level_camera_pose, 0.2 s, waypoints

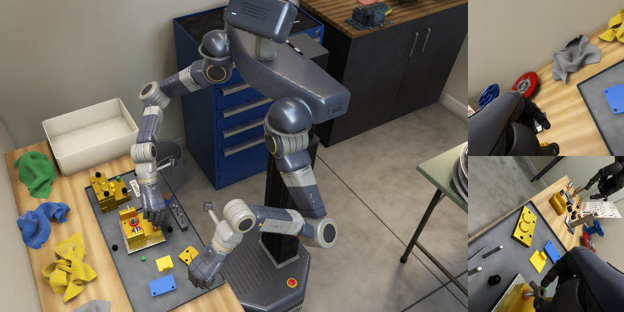R -268 1175 867, -22 96 -18, 53 -4 -85, 7, tips 15 30 124, 15 62 125, 6 44 68, -10 41 61, -22 40 55. L -83 1076 595, 0 100 0, 78 0 63, 12, tips 15 -28 124, 15 -66 126, 6 -43 74, -10 -40 66, -22 -39 60. Base. Camera 1272, 0 71 71, 100 0 0
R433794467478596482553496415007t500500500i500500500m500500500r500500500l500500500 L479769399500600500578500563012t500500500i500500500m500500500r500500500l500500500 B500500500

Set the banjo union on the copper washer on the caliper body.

R433796467479596484554498416000t500503499i500496499m500500499 L479769399500600500578500563011t500501500
